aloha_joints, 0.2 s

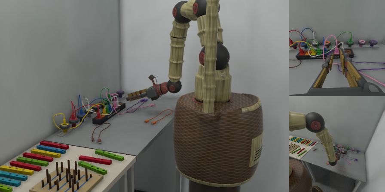R joints 38 23 64 84 128 64 6, 617 -213 97, 92 17 -35, 19 -98 1, 23. Torso joints 293. Base. Camera -595 1581 734, 51 -82 -28, -85 -53 0
[0.669, 0.407, 1.124, 1.457, 2.240, 1.122, 0.113, 0.17, 0.293, 0.000, 0.000, 0.000]

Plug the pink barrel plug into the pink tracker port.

[0.702, 0.311, 0.987, 1.562, 1.988, 0.877, 0.295, 0.17, 0.293, 0.000, 0.000, 0.000]
